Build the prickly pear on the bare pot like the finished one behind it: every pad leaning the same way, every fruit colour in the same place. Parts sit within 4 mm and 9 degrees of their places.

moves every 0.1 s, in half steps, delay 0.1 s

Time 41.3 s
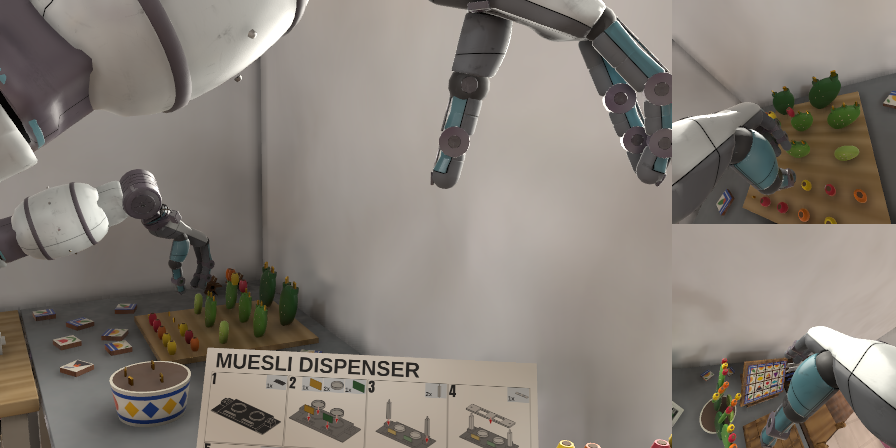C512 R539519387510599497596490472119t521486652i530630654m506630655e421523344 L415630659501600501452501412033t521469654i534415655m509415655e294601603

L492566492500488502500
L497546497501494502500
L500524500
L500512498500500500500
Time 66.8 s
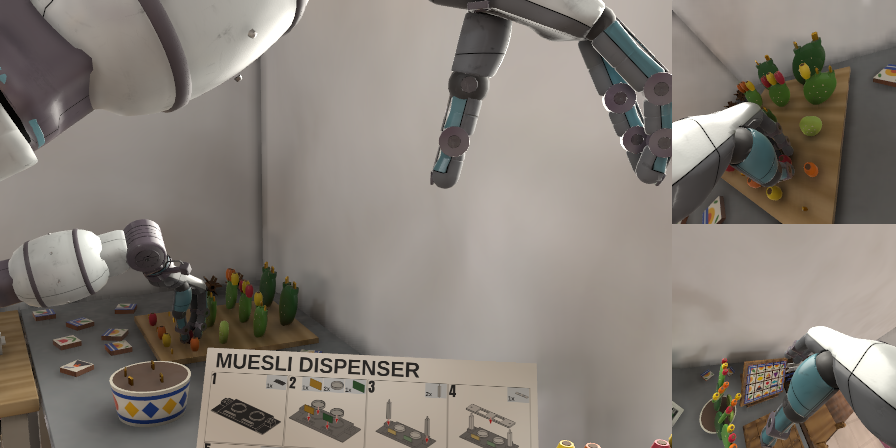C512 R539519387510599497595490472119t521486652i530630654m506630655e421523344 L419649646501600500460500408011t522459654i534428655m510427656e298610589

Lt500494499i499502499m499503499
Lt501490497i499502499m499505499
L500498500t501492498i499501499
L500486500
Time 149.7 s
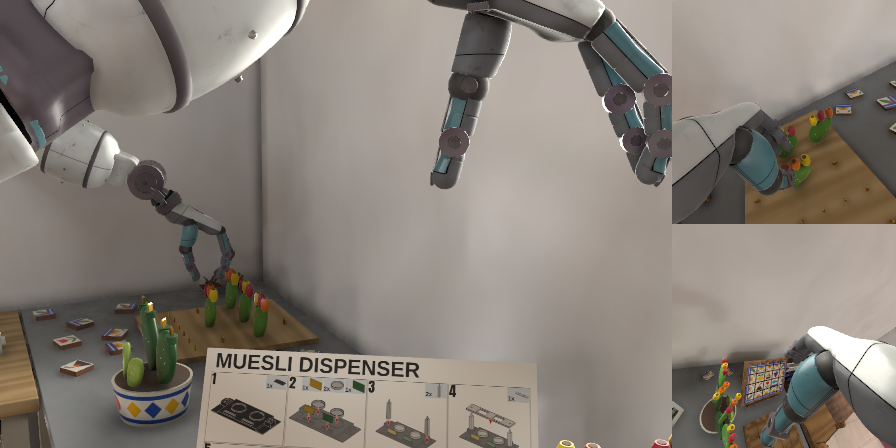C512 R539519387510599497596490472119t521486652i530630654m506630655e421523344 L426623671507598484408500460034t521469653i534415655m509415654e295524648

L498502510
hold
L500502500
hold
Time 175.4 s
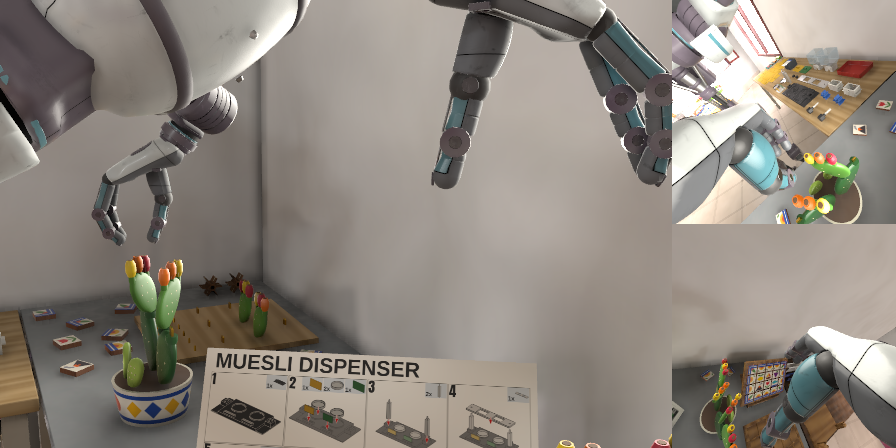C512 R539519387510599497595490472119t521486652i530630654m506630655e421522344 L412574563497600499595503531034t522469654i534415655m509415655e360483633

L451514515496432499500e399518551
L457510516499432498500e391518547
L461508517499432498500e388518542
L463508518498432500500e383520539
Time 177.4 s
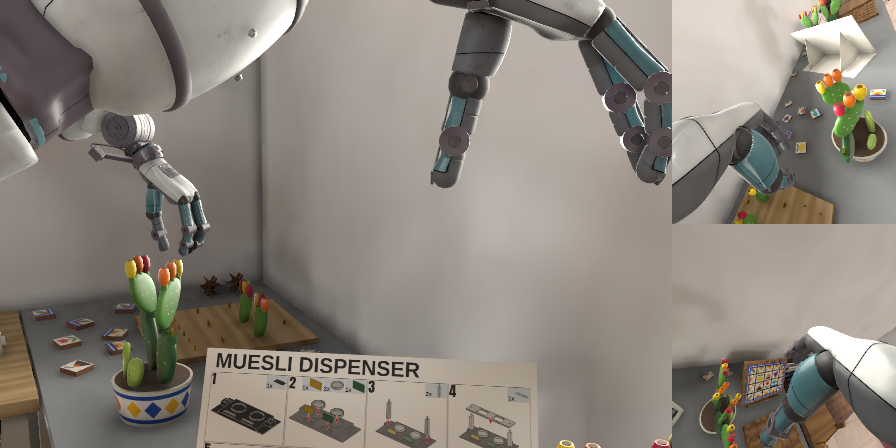C512 R539519387510599497595490472119t521486652i530630654m506630655e421523344 L424594617500600503405499532034t522469654i534415655m509415655e296500649

L573552588505450497500e572496501
L575554589505450497500
L575560589504450499500
L575564589504450501500
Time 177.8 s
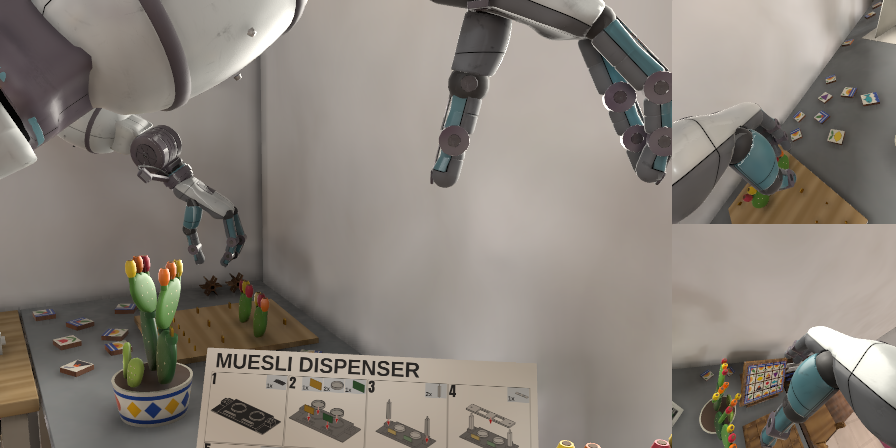C512 R539519387510599497595490472119t521486652i530630654m506630655e421523344 L439606636498600504400498495034t522469654i534415655m509415655e312501649

L575564587504454499500e595522491
L566560576504460499500
L553552561504468499500
L531530534504482499500
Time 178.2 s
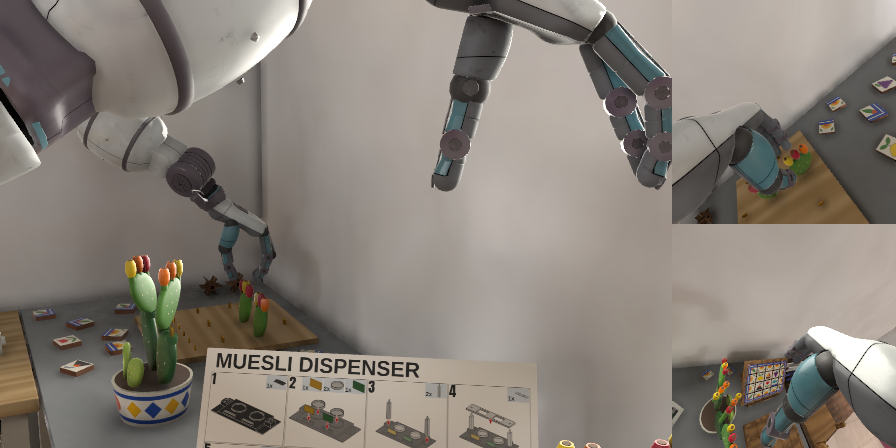C512 R539519387510599497596490472119t521486652i530630654m506630655e421523344 L453619652496600503406498465034t522469654i534415655m509415655e330506647

L510512511
hold
hold
hold
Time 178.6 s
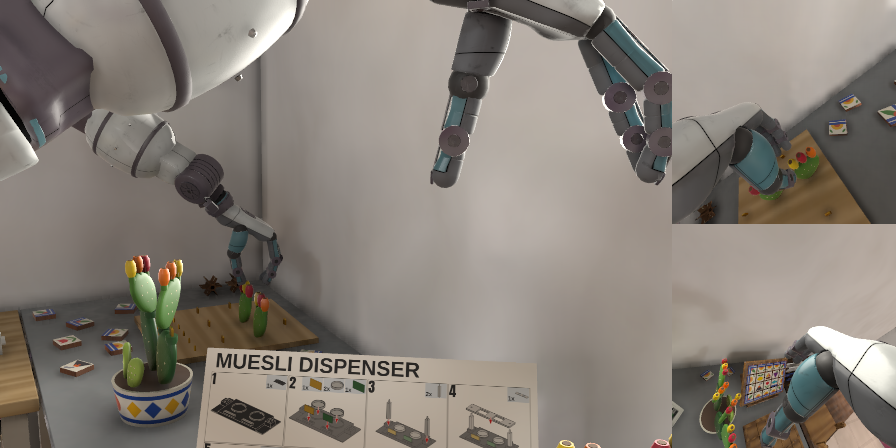C512 R538519387510599497595490472119t521486652i530630654m506630655e421523344 L454620654497600505407499463034t522469654i534415655m509415655e332507646

hold
L502502499
L502502500
hold
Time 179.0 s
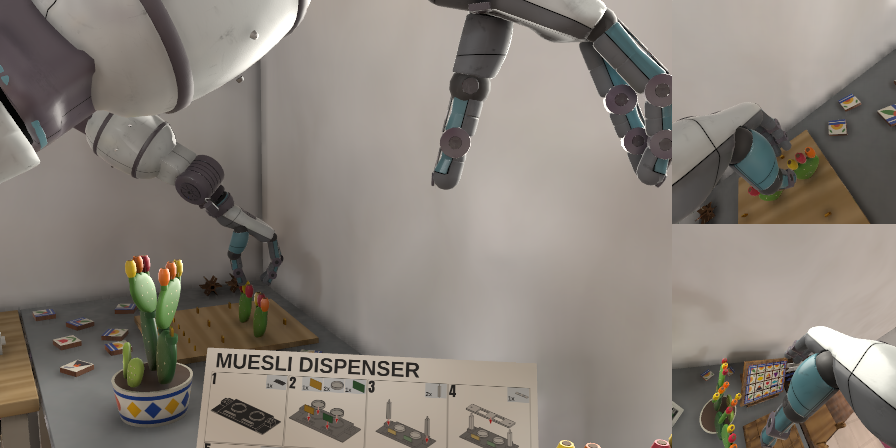C512 R539519387510599497596490472119t521486652i530630654m506630655e421523344 L455620653497600505407499463034t522469654i534415655m509415655e332508646

L500500500
hold
hold
L507512506500496500500
L510522511500494500500
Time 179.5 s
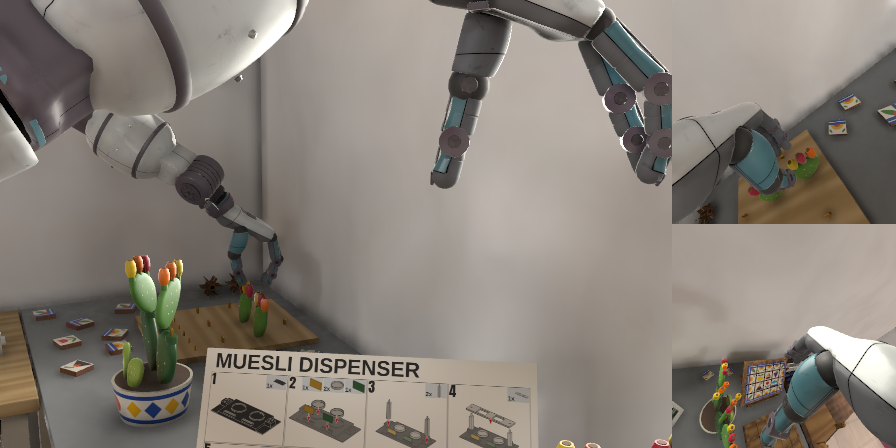C512 R539519387510599497596490472119t521486652i530630654m506630655e421523344 L455621654497600505407499463034t522469654i534415655m509415655e333508646

L508520510
L504508507500498500500
L501502502
hold
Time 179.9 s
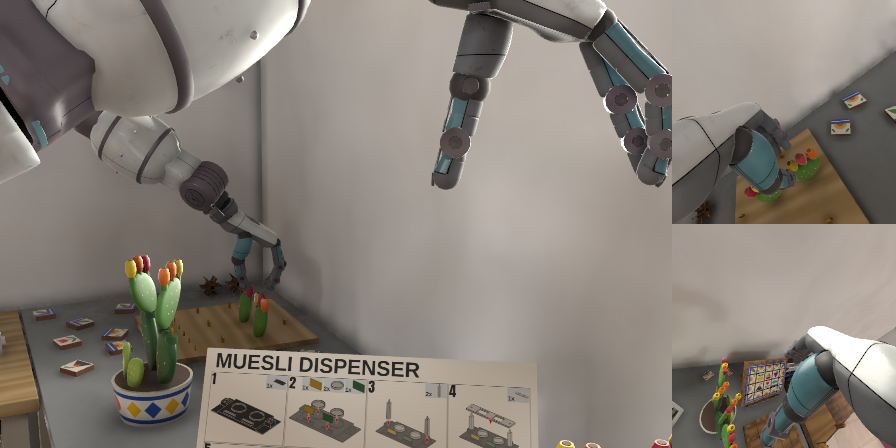C512 R539519387510599497596490472119t521486652i530630654m506630655e421523344 L456624655496600504408498460034t522469654i534415655m509415655e335510646

hold
hold
hold
hold
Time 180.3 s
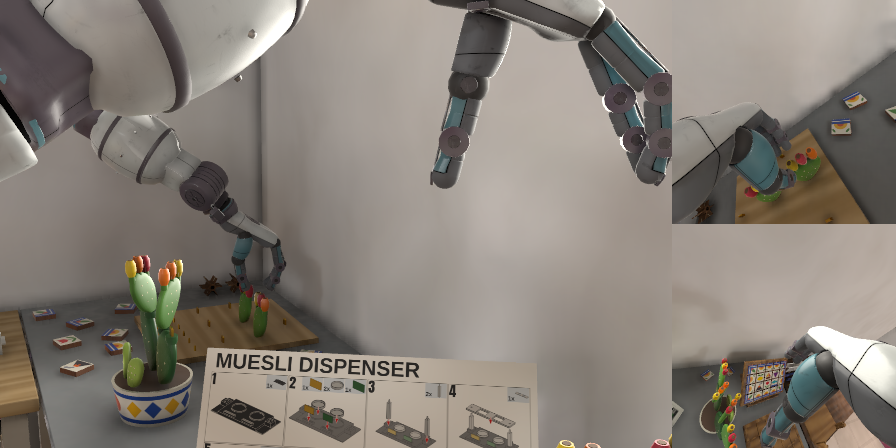C512 R539519387510599497596490472119t521486652i530630654m506630655e421523344 L456624655496600504408498460034t522469654i534415655m509415655e335510646

hold
L498498501
hold
hold
hold
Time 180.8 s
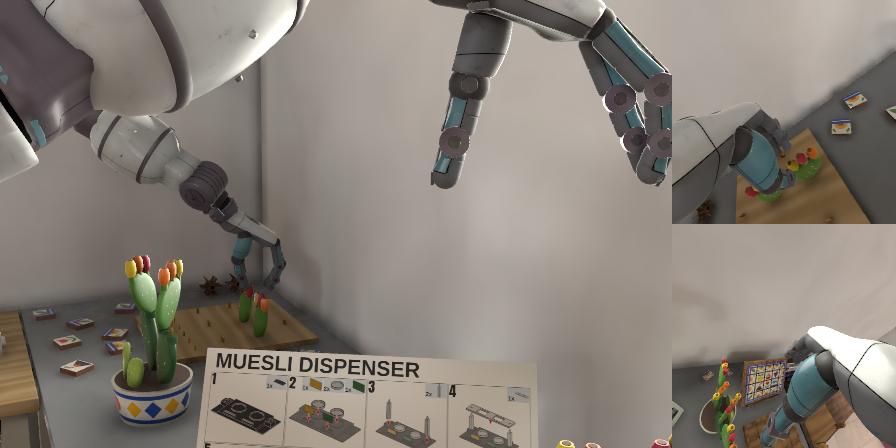C512 R539519387510599497595490472119t521486652i530630654m506630655e421523344 L456624655496600505408498460034t522469654i534415655m509415655e334510646

L500520502t500497500i500502500m500503500
L499540504500498498500t500494500i500505500m500506500
L500560502t500494500e518528492
L502568500t500495500i500505500m500506500e525530490
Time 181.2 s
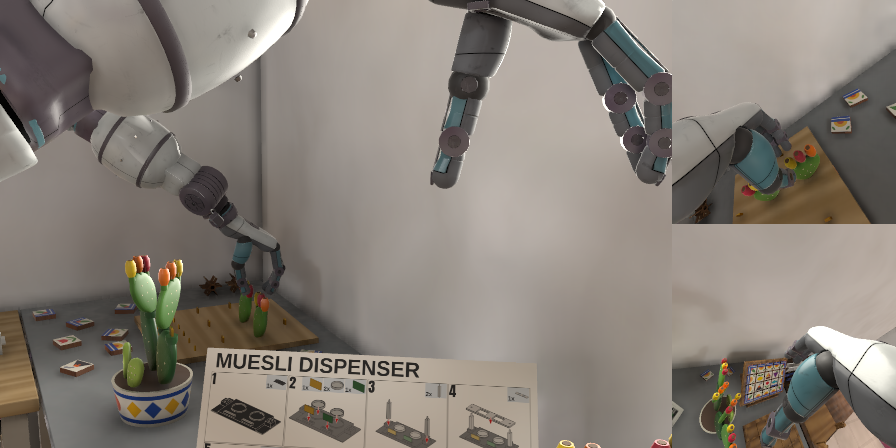C512 R539519387510599497596490472119t521486652i530630654m506630655e421523344 L456630656497600504409499459027t522466654i534418655m509419655e337513645

L502566500t500495500i500505500m500506500e523532489
L498562500t500495500i500505500m500506500e518534492
L500538500t500495500i500505500m500506499
L500522502t499495500i500505500m500506499
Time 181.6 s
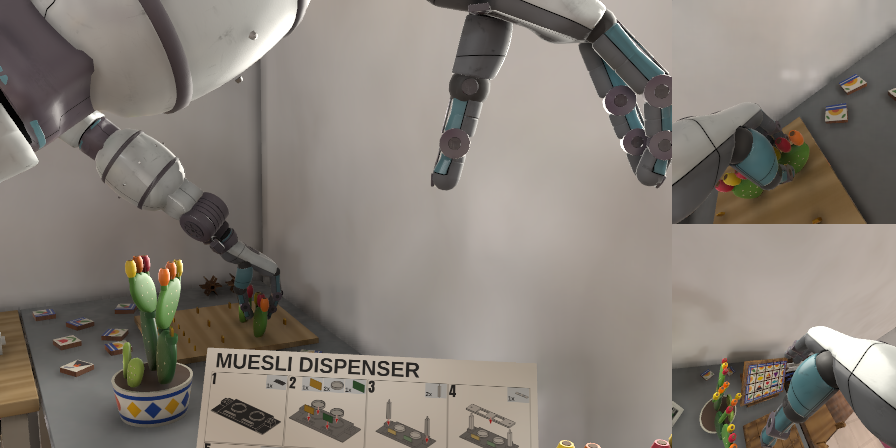C512 R539519387510599497596490472119t521486652i530630654m506630655e421523344 L456643656497600504409499459014t522460654i534424655m509426655e341520643

L500508500t499495500i500505500m500501500
Lt500497499i500501500m500501500
L498504500t501493498i499502499m499503499
Lt501490496i499504498m499506497
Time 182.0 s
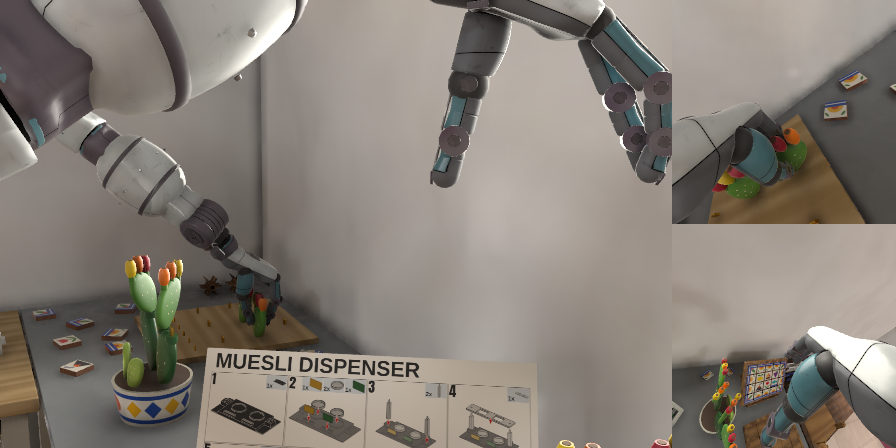C512 R539519387510599497595490472119t521486652i530630654m506630655e421523344 L456645656497600505409499459011t521458654i534426655m510427655e341520643

Lt501489497i499505498
hold
L500498500
L500486500t502490497
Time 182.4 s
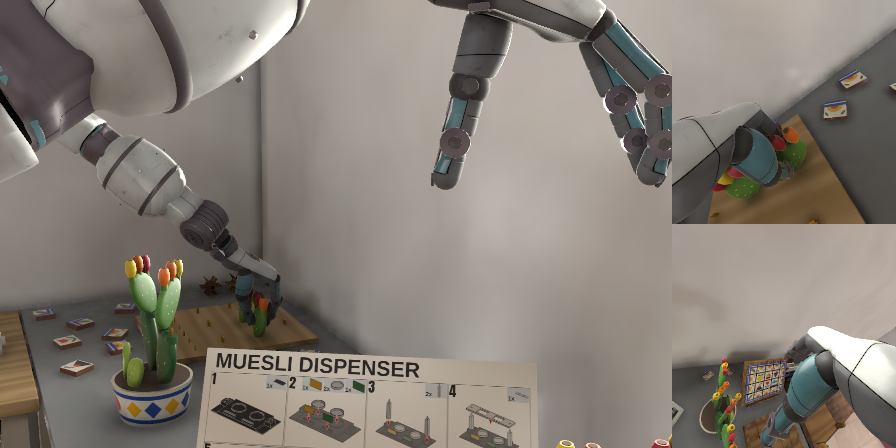C512 R539519387510599497596490472119t521486652i530630654m506630655e421523344 L456645656497600505409499459009t521457653i534426655m509428655e341520643

L498468500
L494444492500506500500
L486430482500514500500
L471416466500526500500e440458518
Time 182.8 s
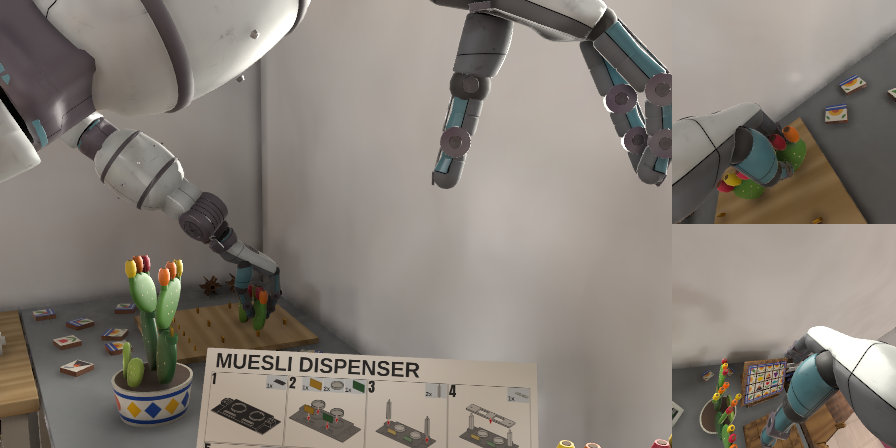C512 R539519387510599497596490472119t521486652i530630654m506630655e421523344 L455637655497600505407499462009t522457653i534426655m509428654e336515645

L458408453500536502500e425454520
L452408443500542502500
L448418437500546502500e419472513
L449424440500546502500e421480509
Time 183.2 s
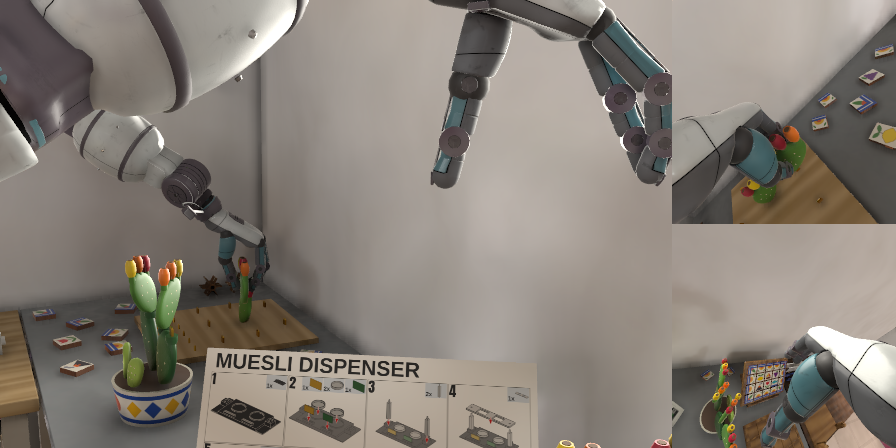C512 R539519387510599497596490472119t521486652i530630654m506630655e421523344 L446618645499600507401500488009t522457653i534426655m509428654e318507649

L449432440498544501500
L446440435497544503500
L445438431498546501500
L438440425498550501500
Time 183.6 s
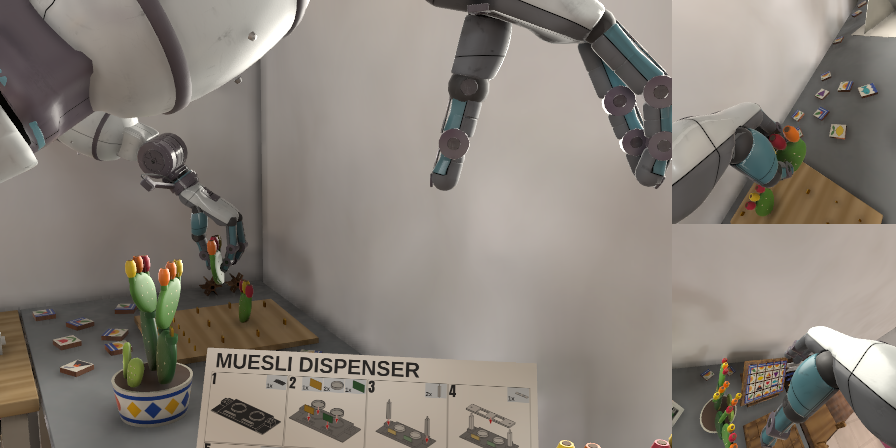C512 R539519387510599497596490472119t521486652i530630654m506630655e421523344 L435603632501600508402499521009t522457653i534426655m509428654e304504650

L430446419499554504500
L430452417499560504500e455494497
L433464420499562504500
L446472429498564501500
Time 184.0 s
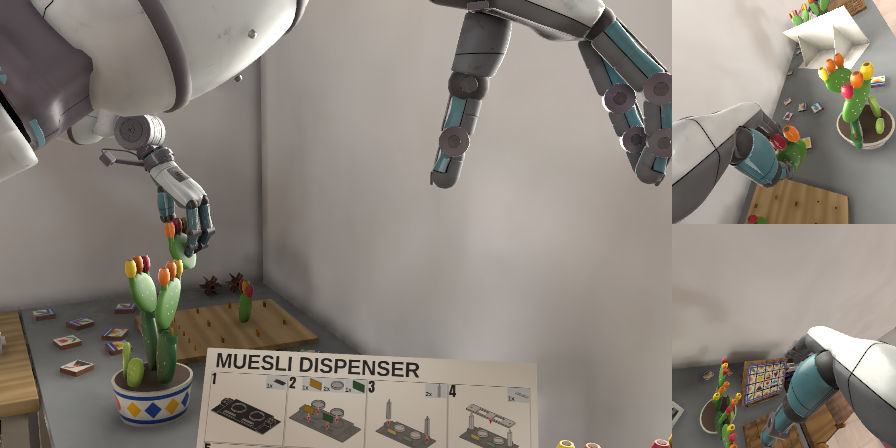C512 R538519387510599497595490472119t521486652i530630654m506630655e421523344 L420592615503600508419498559009t522457653i534426655m509428654e293503649

L453484439497566503500
L465488452499568504500
L473492460500568502500
L479496468500566502500e545490503
